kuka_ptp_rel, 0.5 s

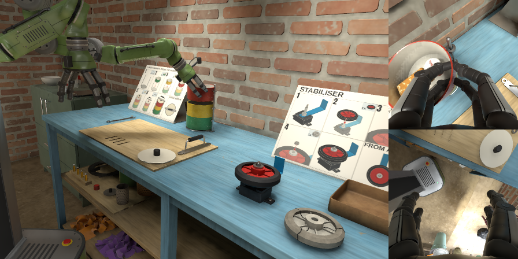R joints -13 -54 96 78 108 163 142, 368 -122 219, 2 4 -100, 93 -38 1, 126, tips 18 -74 147, 18 74 147, -18 74 147, -18 -74 147. L joints 4 12 57 31 10 -68 109, 758 278 192, 65 18 -74, 10 -98 -15, 0, tips 19 4 145, 18 -8 146, -18 -6 146, -18 7 146. Torso joints 743. Base. Camera 687 -965 396, 3 95 -29, 100 -2 4

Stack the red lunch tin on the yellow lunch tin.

L: PTP_REL {A1 0.15, A2 0.26, A3 -2.06, A4 -0.46, A5 -0.66, A6 2.62, A7 -1.23}
